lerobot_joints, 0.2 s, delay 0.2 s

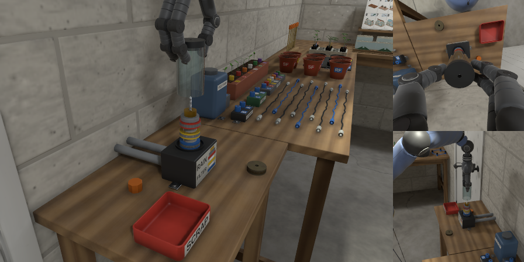R joints 136 13 -114 100 -71 41 80, 697 51 296, 1 0 -100, -7 100 0, 50, tips 0 -36 176, 15 36 178, -15 36 178. Torso joints 515. Camera 272 492 398, 61 -67 -42, -73 -68 2
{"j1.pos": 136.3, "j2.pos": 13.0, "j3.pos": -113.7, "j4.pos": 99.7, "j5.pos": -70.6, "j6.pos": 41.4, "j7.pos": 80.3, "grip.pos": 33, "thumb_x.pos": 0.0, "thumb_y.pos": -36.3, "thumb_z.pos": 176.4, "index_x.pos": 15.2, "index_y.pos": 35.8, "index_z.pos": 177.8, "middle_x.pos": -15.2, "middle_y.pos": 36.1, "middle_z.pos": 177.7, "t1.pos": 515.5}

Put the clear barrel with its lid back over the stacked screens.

{"j1.pos": 133.3, "j2.pos": 13.7, "j3.pos": -113.5, "j4.pos": 102.0, "j5.pos": -69.3, "j6.pos": 37.7, "j7.pos": 82.4, "grip.pos": 23, "thumb_x.pos": 0.0, "thumb_y.pos": -24.9, "thumb_z.pos": 174.0, "index_x.pos": 15.2, "index_y.pos": 27.3, "index_z.pos": 176.1, "middle_x.pos": -15.2, "middle_y.pos": 26.2, "middle_z.pos": 175.7, "t1.pos": 515.5}
